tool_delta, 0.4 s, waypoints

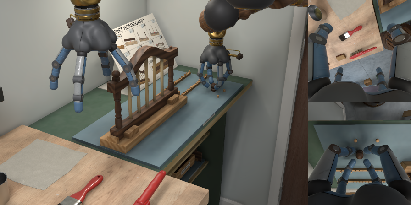R 256 729 1666, 0 100 0, -97 0 -23, 42, tips 0 -31 179, 31 0 179, 0 31 179, -31 0 179. L -161 427 963, 0 100 0, 20 0 98, 195, tips 0 110 179, 110 0 179, 0 -110 179, -110 0 179. Base. Camera 777, -1 44 90, 100 1 0

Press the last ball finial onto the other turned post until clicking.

R501500506500500500501t500500500i500500500m500500500r499500500 L500500500500500500500 B500500500
